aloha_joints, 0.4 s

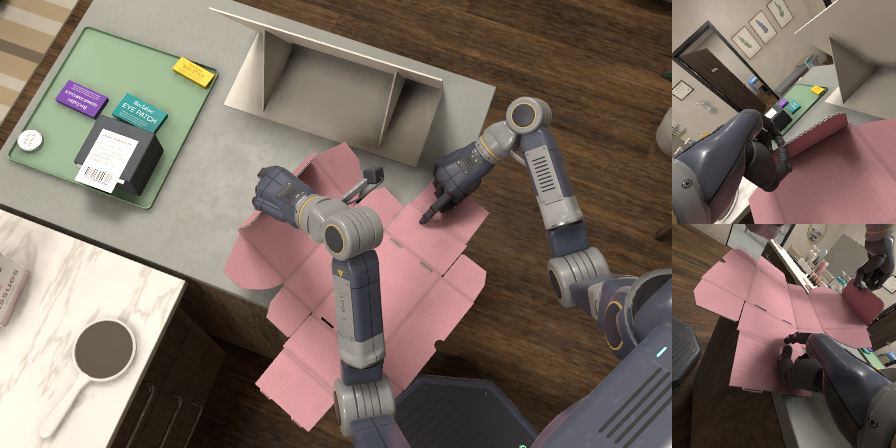R joints 42 31 -20 75 61 -110 -87, 454 -262 878, 3 20 -98, 16 97 20, 0, tips 33 78 94, 30 116 119, 6 40 64, -10 37 58, -22 37 54. L joints -25 45 -7 84 -29 -84 33, 617 21 1045, 31 5 -95, -93 -17 -31, 0, tips 18 -42 105, 19 -57 107, 6 -45 63, -10 -43 56, -22 -42 51. Torso joints 609. Base. Camera 227 223 2096, 26 -22 -94, -64 -77 0
[-0.430, 0.782, -0.122, 1.475, -0.499, -1.465, 0.576, 0.00, 0.018, -0.042, 0.105, 0.019, -0.057, 0.107, 0.006, -0.045, 0.063, -0.010, -0.043, 0.056, -0.022, -0.042, 0.051, 0.735, 0.548, -0.344, 1.310, 1.067, -1.913, -1.518, 0.00, 0.033, 0.078, 0.094, 0.030, 0.116, 0.119, 0.006, 0.040, 0.064, -0.010, 0.037, 0.058, -0.022, 0.037, 0.054, 0.609, 0.000, 0.000, 0.000]

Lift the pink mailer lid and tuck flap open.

[-0.520, 0.626, -0.256, 1.795, -0.739, -1.532, 0.640, 0.00, 0.019, -0.051, 0.099, 0.020, -0.047, 0.102, 0.006, -0.044, 0.063, -0.011, -0.043, 0.055, -0.021, -0.041, 0.052, 0.729, 0.536, -0.369, 1.323, 1.007, -1.889, -1.517, 0.00, 0.033, 0.078, 0.094, 0.026, 0.088, 0.127, 0.006, 0.040, 0.064, -0.010, 0.037, 0.058, -0.022, 0.037, 0.054, 0.608, 0.000, 0.000, 0.000]
